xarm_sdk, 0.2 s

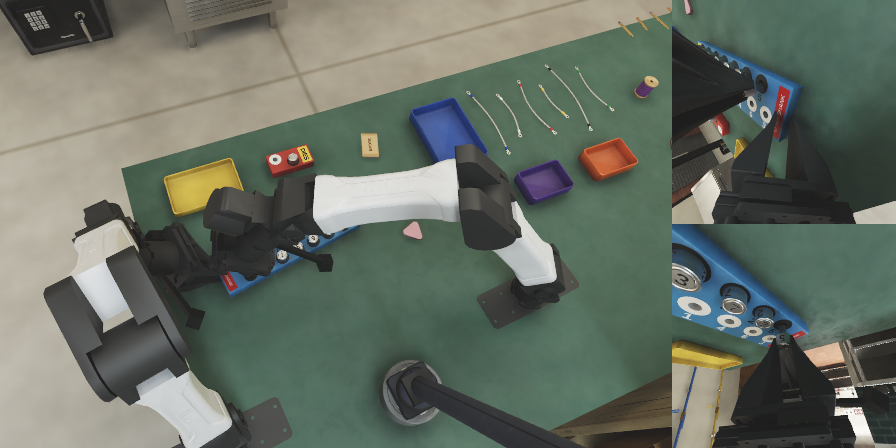R 306 160 49, 19 47 -86, -93 37 0, 17. L 326 213 22, 6 -67 -74, -8 74 -67, 19. Camera -16 202 870, 37 -24 -90, -44 -90 6
right.set_servo_cartesian([306.0, 160.4, 48.8, -179.8, 30.5, -111.9])
right.set_gripper_position(198)
left.set_servo_cartesian([326.4, 213.5, 22.3, -137.7, -0.4, -174.4])
left.set_gripper_position(215)

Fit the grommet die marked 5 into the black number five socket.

right.set_servo_cartesian([303.2, 160.0, 49.3, -180.0, 30.1, -111.6])
right.set_gripper_position(85)
left.set_servo_cartesian([326.3, 213.5, 22.2, -137.7, -0.4, -174.4])
left.set_gripper_position(205)
